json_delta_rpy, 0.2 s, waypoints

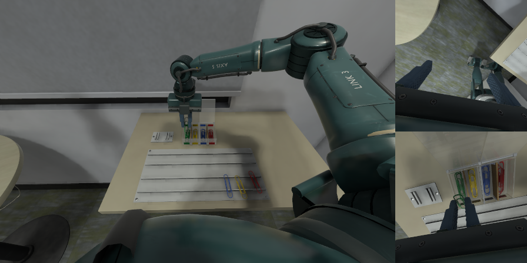R 509 -149 81, 0 2 -100, -38 -93 -1, 15. L 389 395 374, 0 0 -100, 0 -100 0, 110. Base. Head -22 44. Camera 105 -31 444, 67 -27 -69, -38 -93 0

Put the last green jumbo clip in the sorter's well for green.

{"right": {"position": {"x": 0.5, "y": -0.2, "z": -13.0}, "grip": 0.11}, "head": {"pan": 0.1, "tilt": 0.0}}
